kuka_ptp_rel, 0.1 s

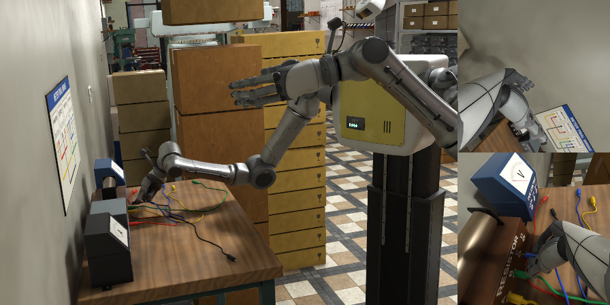R joints 11 27 25 88 -2 -82 119, 543 -705 38, 70 -5 -72, -48 -77 -41, 1, tips 18 38 122, 19 62 124, 7 49 68, -11 47 60. L joints 59 44 -17 108 -119 59 -66, 647 20 540, 19 -98 -8, -95 -20 24, 104, tips 9 10 133, 25 -112 135, 7 -113 135, -11 -113 131. Torso joints 796. Base. Camera 1360 723 656, -65 -72 -27, -73 68 -6

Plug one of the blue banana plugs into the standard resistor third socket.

R: PTP_REL {A1 0.33, A2 0.13, A3 -0.06, A4 -0.49, A5 -0.02, A6 0.14, A7 0.01}
R: GRIP(0.0)
